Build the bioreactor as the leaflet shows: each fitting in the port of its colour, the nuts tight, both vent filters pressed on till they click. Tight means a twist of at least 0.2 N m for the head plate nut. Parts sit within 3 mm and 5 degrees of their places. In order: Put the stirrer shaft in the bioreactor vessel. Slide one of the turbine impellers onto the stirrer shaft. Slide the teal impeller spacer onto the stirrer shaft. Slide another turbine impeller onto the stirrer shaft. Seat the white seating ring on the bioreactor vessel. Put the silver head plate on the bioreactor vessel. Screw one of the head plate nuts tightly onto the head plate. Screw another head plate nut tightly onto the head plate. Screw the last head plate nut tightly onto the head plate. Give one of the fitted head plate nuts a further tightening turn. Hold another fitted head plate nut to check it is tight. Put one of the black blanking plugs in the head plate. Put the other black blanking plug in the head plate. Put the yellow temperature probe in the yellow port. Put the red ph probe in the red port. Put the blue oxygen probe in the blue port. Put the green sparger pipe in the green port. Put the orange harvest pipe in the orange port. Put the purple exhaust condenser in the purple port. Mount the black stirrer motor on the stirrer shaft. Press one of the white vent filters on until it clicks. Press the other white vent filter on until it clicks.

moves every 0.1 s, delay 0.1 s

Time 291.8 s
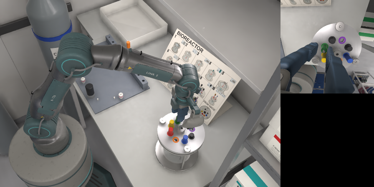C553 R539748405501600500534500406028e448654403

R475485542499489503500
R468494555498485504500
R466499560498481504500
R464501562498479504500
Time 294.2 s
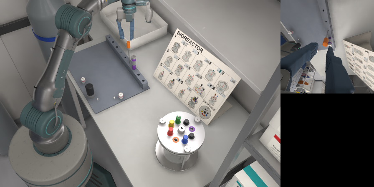C553 R486748524501596472600500500028e436671462

hold
R500499499
R501499498
hold
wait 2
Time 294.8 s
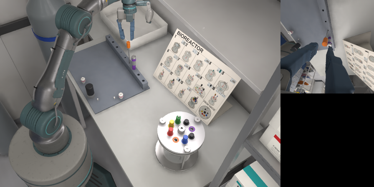C553 R487749524500596472600500500028e436671462

R498505499
R498513499500499500500
R498520499
R499523499
R499519499
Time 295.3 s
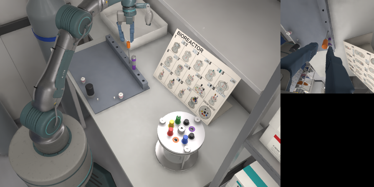C553 R487753524501596472600500501028e437672463

R499513499
R499505499
hold
hold
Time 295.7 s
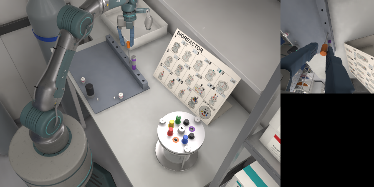C553 R486760524501596472600500501028e437673464

hold
R499499499500500500480
hold
hold
hold
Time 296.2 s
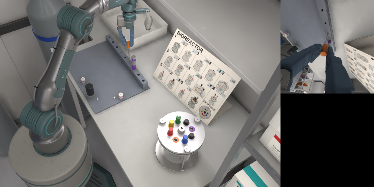C553 R486760524501596472600500501018e437673464

hold
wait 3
R500490499
R500480499
R499472499
